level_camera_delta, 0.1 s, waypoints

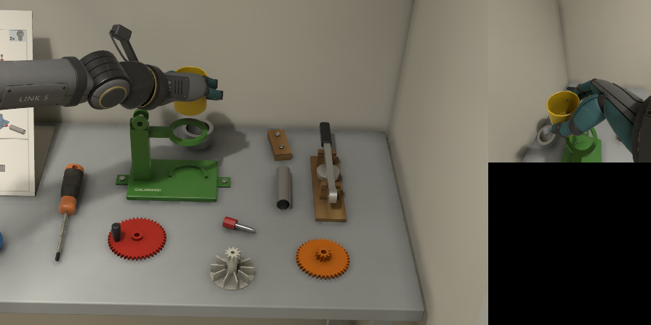R -58 734 1061, 3 64 77, 100 1 -5, 48, tips 13 7 105, 18 68 105, 3 68 105. Base. Camera 911, 2 64 77, 100 -4 0

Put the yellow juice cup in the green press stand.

R561502448500481499486t500513499i500492499m500494499 B500501500
